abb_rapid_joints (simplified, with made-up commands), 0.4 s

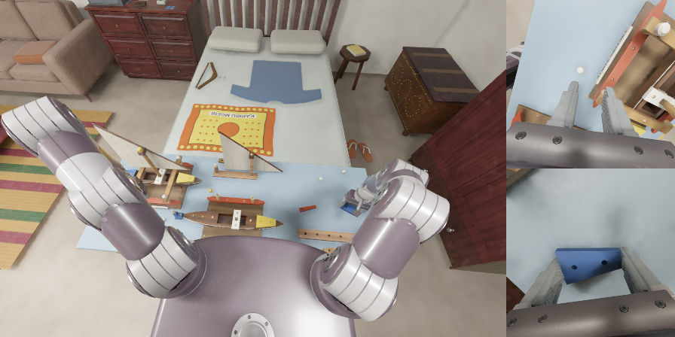R joints 33 59 52 46 0 24 -16, 407 -413 13, 0 0 -100, 30 95 0, 79. L joints 50 58 -11 121 -1 12 -121, 296 465 161, 0 0 -100, 95 30 0, 35. Torso joints 834. Base. Head 5 57. Camera 12 7 916, 54 5 -84, 9 -100 0
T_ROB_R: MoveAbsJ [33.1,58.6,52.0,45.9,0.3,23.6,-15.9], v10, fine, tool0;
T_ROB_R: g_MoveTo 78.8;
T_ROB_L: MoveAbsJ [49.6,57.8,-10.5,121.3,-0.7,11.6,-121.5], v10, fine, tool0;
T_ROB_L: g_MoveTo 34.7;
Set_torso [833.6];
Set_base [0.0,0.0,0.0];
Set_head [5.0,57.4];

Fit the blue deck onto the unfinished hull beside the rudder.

T_ROB_R: MoveAbsJ [32.2,54.1,53.9,49.0,0.2,22.9,-15.2], v50, fine, tool0;
T_ROB_R: g_MoveTo 68.8;
T_ROB_L: MoveAbsJ [49.6,57.8,-10.5,121.2,-0.7,11.6,-121.6], v10, fine, tool0;
